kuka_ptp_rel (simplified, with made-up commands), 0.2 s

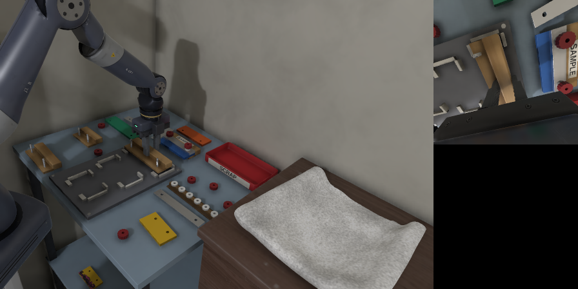R joints 30 47 83 -1 51 -86, 478 -246 46, -1 -1 -100, 83 -55 -1, 28. Torso joints 531. Camera -380 -543 652, 84 9 -53, 17 -98 10

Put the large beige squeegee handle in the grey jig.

PTP_REL {A1 -0.01, A2 0.54, A3 -0.06, A4 -0.01, A5 -0.49, A6 0.02}
GRIP(1.1)
